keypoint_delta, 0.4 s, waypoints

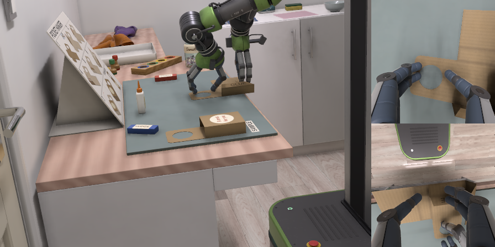R 145 448 1727, 0 100 -10, 13 -10 -99, 45, tips 0 -31 146, 12 30 147, -12 31 147. L 16 458 1682, -22 89 39, 97 15 20, 45, tips 0 32 145, 12 -30 146, -12 -31 147. Base. Camera 489, -3 32 95, 100 10 0

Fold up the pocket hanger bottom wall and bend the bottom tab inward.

R490513486500496528501508518t500500500i500501501m500499499 L502505500502501500494498498t500503501i500500500m500500500 B500500500
